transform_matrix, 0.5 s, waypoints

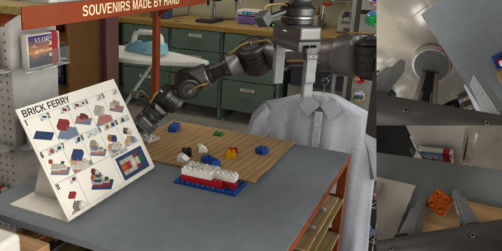R 652 -741 45, 68 -23 -70, -32 -95 1, 43. L 458 5 397, 0 0 -100, 0 -100 0, 110. Base. Camera 992 965 639, -30 -91 -30, -95 30 3
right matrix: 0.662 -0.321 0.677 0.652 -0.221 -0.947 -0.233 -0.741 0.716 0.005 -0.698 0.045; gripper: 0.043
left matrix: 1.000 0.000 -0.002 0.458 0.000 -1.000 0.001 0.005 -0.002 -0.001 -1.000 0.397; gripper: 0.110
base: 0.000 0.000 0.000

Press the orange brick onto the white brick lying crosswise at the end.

right matrix: 0.664 -0.319 0.676 0.468 -0.220 -0.948 -0.231 -0.755 0.715 0.004 -0.699 0.067; gripper: 0.030
left matrix: 1.000 0.000 -0.001 0.457 0.000 -1.000 0.001 0.005 -0.001 -0.001 -1.000 0.397
